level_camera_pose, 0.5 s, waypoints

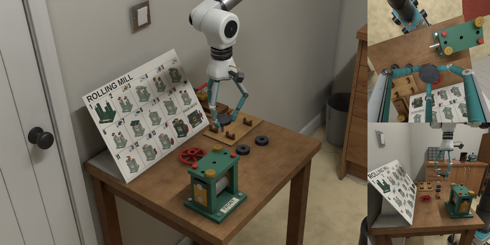R 70 776 1222, 0 100 0, -100 0 -5, 49, tips 0 -30 199, 27 16 199, -27 16 199. Base. Camera 972, -3 54 84, 100 6 0
R517694556500600500400500495049t500500500i500500500m500500500 B500500500

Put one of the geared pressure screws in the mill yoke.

R518692530500600500420500440034t500514497i480488494m520488494
